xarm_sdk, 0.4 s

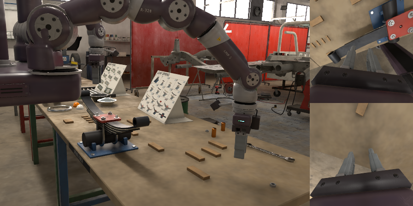R 543 -394 121, 1 1 -100, 82 57 1, 40. L 339 295 265, -1 0 -100, -55 -84 0, 32. Base. Camera -81 -916 425, 51 84 -20, 86 -52 2
right.set_servo_cartesian([542.9, -394.1, 121.2, 179.5, -0.1, 125.1])
right.set_gripper_position(359)
left.set_servo_cartesian([339.1, 294.7, 264.6, 179.8, 0.6, -33.1])
left.set_gripper_position(287)
base.move(0.0, 0.0, 0.0)

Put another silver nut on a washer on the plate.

right.set_servo_cartesian([542.2, -394.6, 121.5, 179.5, 0.0, 125.1])
left.set_servo_cartesian([338.1, 294.2, 265.1, 179.8, 0.5, -33.1])
base.move(81.7, -43.6, 0.0)
